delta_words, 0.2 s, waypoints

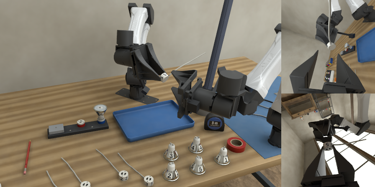R 67 396 842, 68 -15 -72, 71 -13 69, 27. L 106 390 799, -84 -3 54, 7 99 15, 58. Camera 643, 0 48 88, 100 0 0

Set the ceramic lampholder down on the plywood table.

R right 4 up 21 away 17 tipnear 8 cw 2 tipright 2 close 10 L right 2 up 18 away 14 tipnear 2 cw 2 tipleft 5
